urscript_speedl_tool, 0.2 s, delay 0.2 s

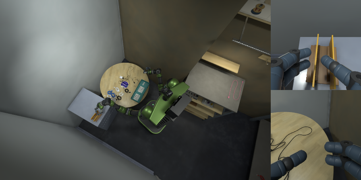R 165 1769 1018, -56 53 63, 75 0 67, 27, tips 0 -23 130, 12 21 130, -12 21 130. L -461 1682 329, -38 62 -69, -85 6 53, 17, tips 0 17 145, 12 -16 147, -12 -16 147. Base. Camera 1984, 1 93 36, 100 -1 0

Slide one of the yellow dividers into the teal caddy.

speedl(in_tool([0.000, 0.000, 0.000, 0.00, 0.00, 0.00]), a=5) # right
rq_move(201) # right
set_thumb([0.000, 0.000, 0.000]) # right
set_index([0.000, 0.000, 0.000]) # right
set_middle([0.000, 0.000, 0.000]) # right
speedl(in_tool([0.000, 0.000, 0.000, 0.00, 0.00, 0.00]), a=5) # left
rq_move(220) # left
set_thumb([0.000, 0.000, 0.000]) # left
set_index([0.000, 0.000, 0.000]) # left
set_middle([0.000, 0.000, 0.000]) # left
set_base([0.000, 0.000, 0.00])
